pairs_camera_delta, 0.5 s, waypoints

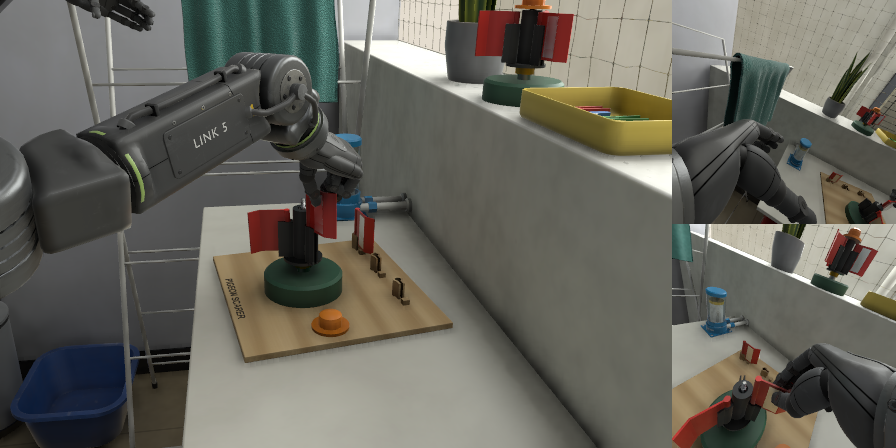R -18 -33 754, -16 73 66, 87 -21 44, 0, tips 13 33 104, 20 43 105, 6 44 104, -8 36 47, -19 35 42. L -361 -356 1016, 62 70 -35, -66 22 -72, 81, tips 13 10 103, 18 -89 104, 3 -89 105, -11 -90 102, -24 -88 86. Base. Camera 1257, 1 -93 -37

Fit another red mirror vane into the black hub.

R: position x=+1 y=+37 z=+12 rotation rx=+2.1 ry=-0.4 rz=+1.0 grip=+1 thumb thumb_x=+2 thumb_y=+13 thumb_z=-5 index index_x=-2 index_y=-7 index_z=-3 middle middle_x=-1 middle_y=-4 middle_z=-2 ring ring_x=+0 ring_y=+0 ring_z=+0 little little_x=+0 little_y=+0 little_z=+0 | L: rotation rx=+0.0 ry=+0.0 rz=+0.0 | base forward=+0 left=+0 turn_left=+0.0
